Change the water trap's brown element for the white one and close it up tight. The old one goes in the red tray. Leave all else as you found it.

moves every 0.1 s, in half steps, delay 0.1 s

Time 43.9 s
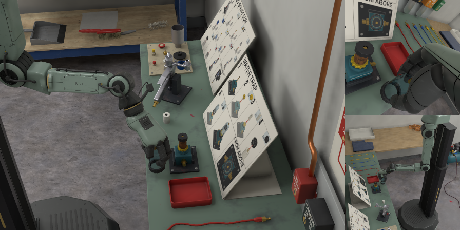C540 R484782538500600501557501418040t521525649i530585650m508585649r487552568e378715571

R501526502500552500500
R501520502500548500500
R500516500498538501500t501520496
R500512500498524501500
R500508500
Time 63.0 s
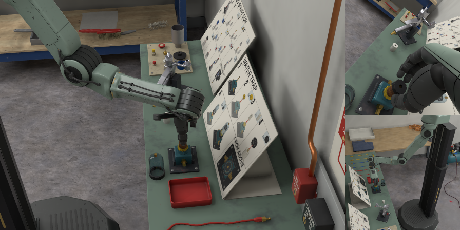C540 R506772554499600500513500599039t520527649i531585650m509585650r487549579e426704554

R497500500499586498500r500500501
R498502501499582498500
R498502501499580498500
R500500500499574498500
R500500500499566498500
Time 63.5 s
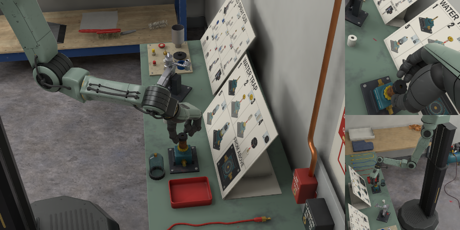C540 R506772554499600500580501560039t520527649i531585650m509585650r487548580e404713563

R500500500499562498500
R500500500499560498500
R498500501499556498500
R498500501499554498500
R500500500499552498500
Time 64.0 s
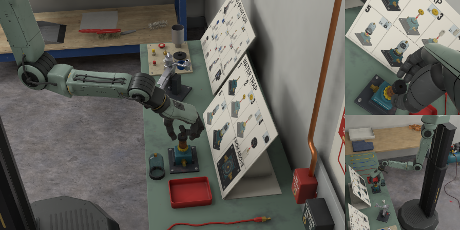C540 R506772554499600501600501507039t520527649i531585650m509585650r487548580e393714568

R500500500499550498500
R500498500499550498500
R500500500498550501500
R500502500498552501500
R500500500498552501500
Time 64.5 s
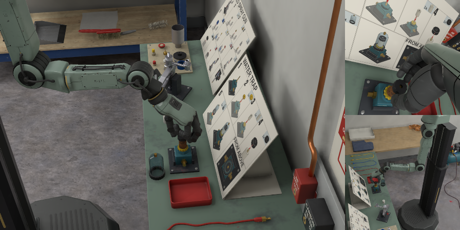C540 R506772554500600501591501459039t520527649i531585650m509585650r487548580e391714570

R500500500500552500500
R500500500500556500500
R500500500498562501500
R501500502498566501500
R501500502500572503500
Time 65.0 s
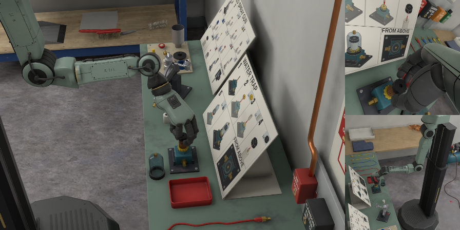C540 R506772554501600501556500417039t520527649i531585650m509585650r487548580e400713571

R501500502500578503500
R503500500500582503500
R500500500500584503500
R500498500500584503500
R501498502501584502500
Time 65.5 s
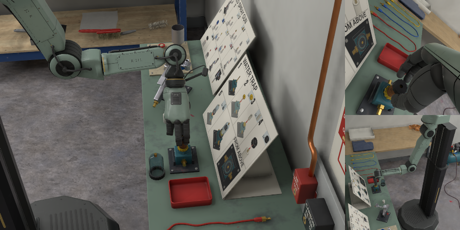C540 R506772554501600500483500402039t520527649i531585650m509585650r487548580e424707575

R501500502503584503500
R500500500503572503500
R499498498503540503500
hold
R497498500501502502500
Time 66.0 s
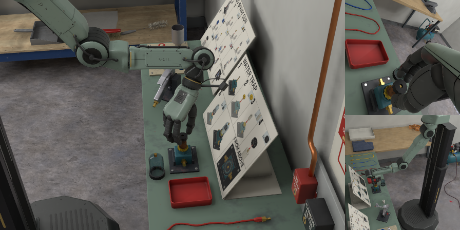C540 R506772554500600500431500427039t520527649i531585650m509585650r487548580e439698574

R500498500
hold
Rt500503500i500497500m500497500
R502502499500498500500t500505500i500495500m500495500
Rt500505500i500495500m500495500
